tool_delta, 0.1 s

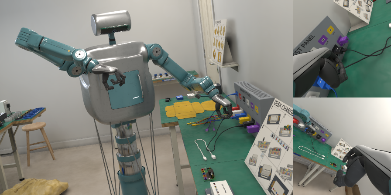R -173 253 1555, 25 96 -8, 91 -26 -32, 18, tips 17 24 106, 17 70 108, 7 44 74. L 343 534 1764, 2 100 -6, -75 5 66, 0, tips 17 -38 106, 19 -52 108, 7 -45 63. Base. Camera 1424, -3 20 98, 99 15 0

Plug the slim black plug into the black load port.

R500500500500500500501t500500500i500500500m500500500 L481503475502505528500t502488493i503512492m500500500 B500500500
